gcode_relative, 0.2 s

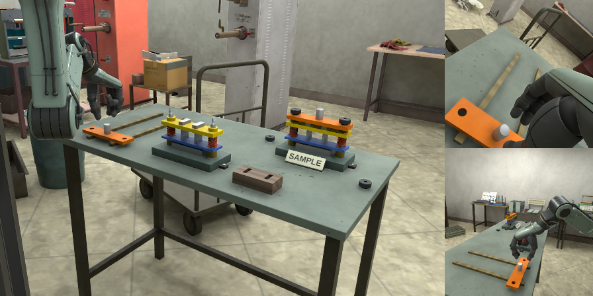R 176 396 99, 0 0 -100, 74 67 0, 35, tips 20 29 148, 30 83 150, 8 84 150, -13 49 79. Base. Camera 218 -998 507, 24 90 -36, 97 -24 4

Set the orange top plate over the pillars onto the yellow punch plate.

G91 G1 X2.9 Y8.2 Z-15.2 A0.0 B0.0 C0.0 S35.3
